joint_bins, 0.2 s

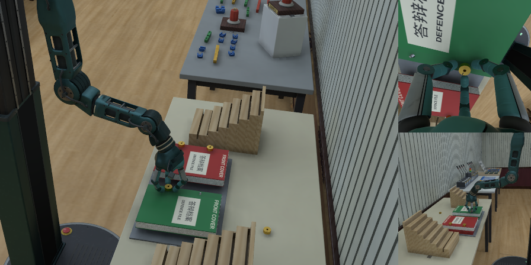R joints 6 -2 83 -8 -42 -167, 422 -46 818, 0 0 -100, -97 25 0, 33, tips 0 -25 152, 21 12 153, -21 12 153. Torso joints 832. Base. Camera 656 -1265 1900, -10 82 -57, 99 16 6

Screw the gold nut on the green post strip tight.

121 129 127 95 119 181 39 128 131 128 125 126 128 131 126 128 128 128 128 128
